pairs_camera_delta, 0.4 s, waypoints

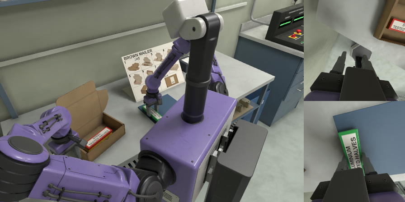R 4 65 1267, 0 79 61, 82 -35 46, 44. L -309 227 823, 1 80 61, 57 -50 65, 49. Base. Camera 856, -1 -79 -61

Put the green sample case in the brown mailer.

R: position x=-39 y=-25 z=-55 rotation rx=+0.2 ry=-11.6 rz=-8.8 grip=-10 | L: position x=+1 y=+0 z=-1 | base forward=+0 left=+0 turn_left=+0.0
